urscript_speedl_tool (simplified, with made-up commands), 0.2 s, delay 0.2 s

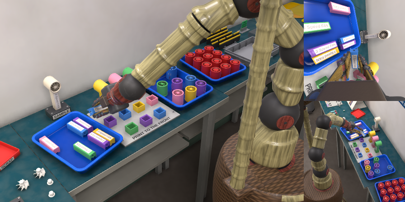R -207 754 1017, -51 68 52, -40 -73 56, 24. Base. Camera 1660, -1 58 82, 100 1 0

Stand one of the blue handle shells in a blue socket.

speedl(in_tool([-0.097, 0.068, -0.039, -0.36, 0.24, 1.62]), a=5)
rq_move(217)
set_base([0.000, 0.000, 0.00])
